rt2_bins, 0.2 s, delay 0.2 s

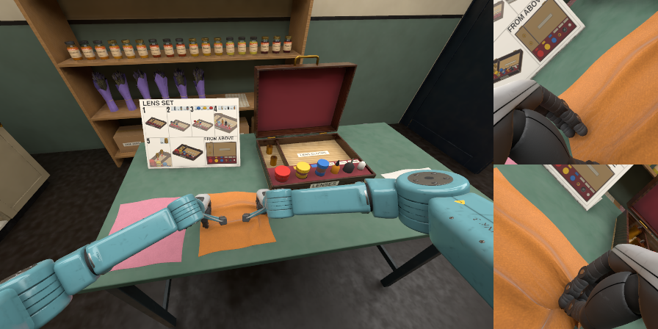R 512 -97 15, 1 0 -100, 100 1 1, 0, tips 15 50 120, 24 51 124, 5 56 125. L 507 100 16, 1 -1 -100, -100 -1 -1, 38, tips 15 -17 125, 21 -65 126, 5 -75 125. Base. Head -5 42. Camera 130 -7 595, 74 -6 -67, -9 -100 0

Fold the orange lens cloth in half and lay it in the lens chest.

0 128 128 128 128 128 128 255 128 128 128 128 128 128 128 128 128 128 128 128 128 128 128 255 129 125 127 128 130 127 128 131 127 128 128 128 128 128
